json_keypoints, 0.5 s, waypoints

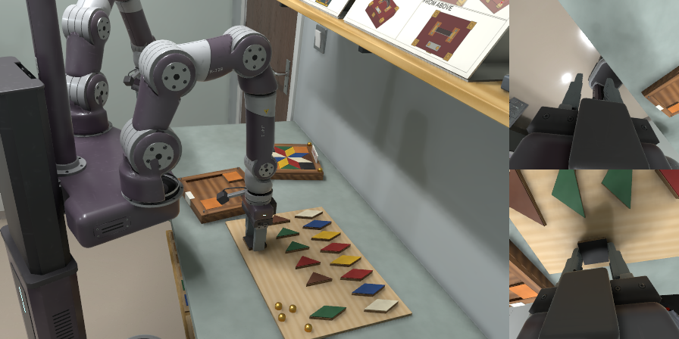R 316 -237 23, 0 0 -100, -31 -95 -1, 49. L 325 370 159, 1 0 -100, 30 -95 1, 42. Base. Camera -314 -972 756, 56 67 -48, 79 -61 6
{"right": {"points": [315.2, -237.0, 142.9, 326.5, -203.7, 23.1, 305.1, -269.3, 22.7]}, "left": {"points": [323.8, 370.0, 279.4, 334.5, 340.2, 159.5, 316.1, 399.3, 159.2]}, "base": [0.0, 0.0, 0.000]}

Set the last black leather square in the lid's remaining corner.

{"right": {"points": [320.6, -226.5, 167.7, 330.5, -196.1, 47.9, 311.5, -256.1, 47.5]}, "left": {"points": [323.9, 369.8, 279.3, 334.6, 340.1, 159.5, 316.2, 399.2, 159.2]}, "base": [-0.1, 0.2, 0.000]}
